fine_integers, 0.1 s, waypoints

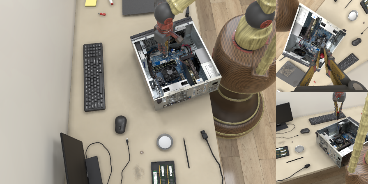R 441 209 376, 4 -6 -100, 46 89 -3, 14. Camera 274 943 1541, 19 -38 -90, -97 -21 -12
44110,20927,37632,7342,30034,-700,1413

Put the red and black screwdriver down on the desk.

40468,25215,37374,9349,29168,-877,0
